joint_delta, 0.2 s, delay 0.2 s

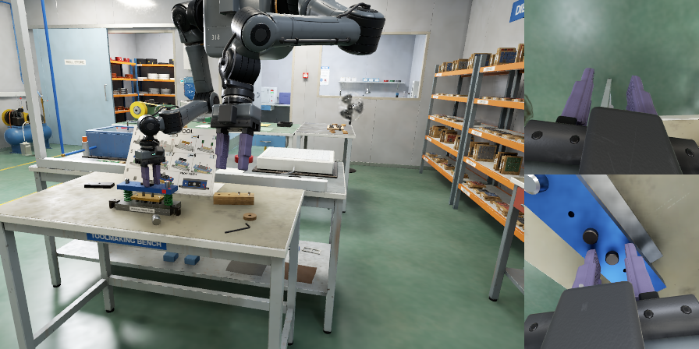R joints -19 -1 -13 103 44 -82 67, 299 -213 107, 1 -1 -100, -99 16 -1, 32. L joints 56 51 -65 92 -75 -35 126, 546 337 301, 29 11 -95, 11 -99 -8, 42. Torso joints 689. Base. Camera 1094 742 463, -83 -50 -26, -52 85 2

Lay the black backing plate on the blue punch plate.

R488585475598527407493535 L500501500501500500500500 B500500500
